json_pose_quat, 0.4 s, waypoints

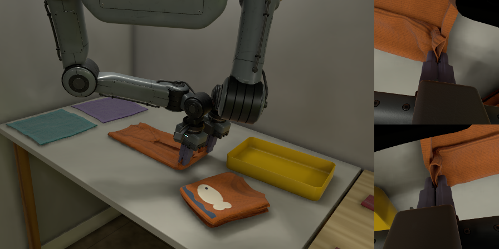R 240 -159 41, 11 16 -98, 56 80 20, 6. L 137 -82 40, 11 15 -98, -56 -80 -19, 5. Base. Camera -871 -133 612, 91 5 -40, 8 -100 6
{"right": {"position": [0.240, -0.159, 0.041], "rotation": [0.030, 0.298, 0.949, 0.094], "gripper": 0.006}, "left": {"position": [0.137, -0.082, 0.040], "rotation": [0.090, -0.950, 0.299, -0.030], "gripper": 0.005}, "base": [0.000, 0.000, 0.000]}

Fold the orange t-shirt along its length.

{"right": {"position": [0.260, -0.130, 0.077], "rotation": [0.024, 0.299, 0.951, 0.072], "gripper": 0.007}, "left": {"position": [0.158, -0.054, 0.075], "rotation": [0.071, -0.951, 0.299, -0.025], "gripper": 0.000}}
